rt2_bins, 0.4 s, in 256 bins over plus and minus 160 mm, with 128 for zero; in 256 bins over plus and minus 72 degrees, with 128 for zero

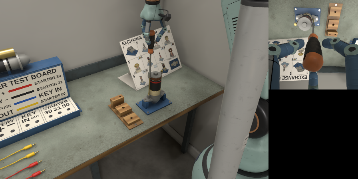R 499 -43 386, 0 0 -100, 47 88 0, 40, tips 0 -28 146, 24 14 147, -24 14 147. Base. Camera -173 501 744, 67 -45 -59, -56 -83 -1

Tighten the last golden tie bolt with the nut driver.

0 128 128 128 128 128 204 184 128 128 128 128 128 128 128 128 128 128 128 128
